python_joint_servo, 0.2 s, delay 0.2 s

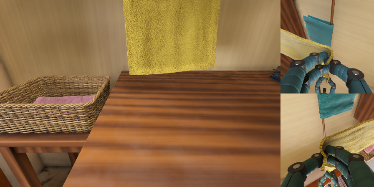R joints 90 48 7 110 -112 95 30, 570 -152 1244, 70 61 -36, -45 -1 -90, 0, tips 0 -6 146, 12 4 146, -12 5 147. L joints 116 71 -45 112 -103 58 55, 567 44 1247, 70 -62 -35, 45 -1 89, 0, tips 0 2 145, 12 -7 147, -12 5 142. Torso joints 396. Base. Head 0 24. Camera 190 0 956, 91 0 -41, 0 -100 0
right.servo_j([1.576, 0.830, 0.123, 1.917, -1.954, 1.665, 0.520])
right.gripper.move(0.000)
right.move_thumb(0.000, -0.006, 0.146)
right.move_index(0.012, 0.004, 0.146)
right.move_middle(-0.012, 0.005, 0.147)
left.servo_j([2.024, 1.237, -0.792, 1.955, -1.791, 1.016, 0.958])
left.gripper.move(0.000)
left.move_thumb(0.000, 0.002, 0.145)
left.move_index(0.012, -0.007, 0.147)
left.move_middle(-0.012, 0.005, 0.142)
torso.move(0.396)
base.move(0.000, 0.000, 0.000)
head.move(0.002, 0.419)

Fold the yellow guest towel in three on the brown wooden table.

right.servo_j([1.556, 0.834, 0.127, 1.925, -1.948, 1.671, 0.529])
right.move_thumb(0.000, 0.020, 0.129)
right.move_index(0.012, -0.015, 0.136)
right.move_middle(-0.012, -0.016, 0.135)
left.servo_j([2.012, 1.230, -0.797, 1.966, -1.799, 1.016, 0.979])
left.move_thumb(0.000, -0.022, 0.130)
left.move_index(0.012, 0.016, 0.136)
left.move_middle(-0.012, 0.013, 0.137)
